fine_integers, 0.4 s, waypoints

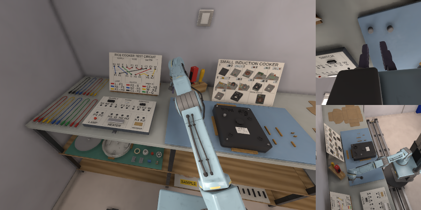R 734 197 95, 0 -1 -100, 0 -100 1, 25. Base. Camera 23 198 598, 74 12 -67, 16 -99 0
73427,19736,9508,31353,-13,-24,2456,0,0,0

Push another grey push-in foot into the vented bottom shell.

73836,20530,5837,31398,-1,0,2457,4,-20,0
